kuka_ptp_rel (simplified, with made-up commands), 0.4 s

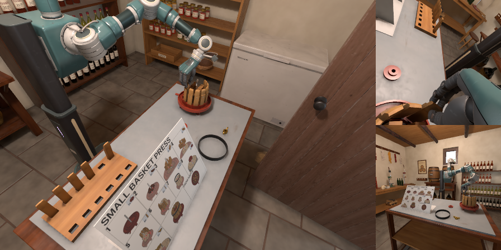R joints 109 7 116 84 35 89 -49, 341 -486 993, -1 1 -100, -91 41 2, 6, tips 15 33 125, 23 55 126, 6 53 125, -10 43 56, -22 41 51. Torso joints 715. Base. Camera -419 -841 1549, 64 27 -72, 46 -88 8

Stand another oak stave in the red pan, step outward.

PTP_REL {A1 -0.65, A2 0.23, A3 0.44, A4 -0.02, A5 0.43, A6 -0.61, A7 0.06}
GRIP(0.0)
